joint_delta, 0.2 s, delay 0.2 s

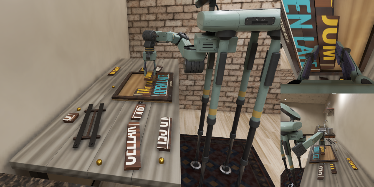R joints 83 103 -62 137 -61 98 -30, 507 -50 78, 0 1 -100, 100 0 0, 48. Torso joints 588. Base. Camera 334 1127 479, 19 -89 -42, -98 -19 -4

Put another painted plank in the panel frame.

R626492470496471493360490 B500500500
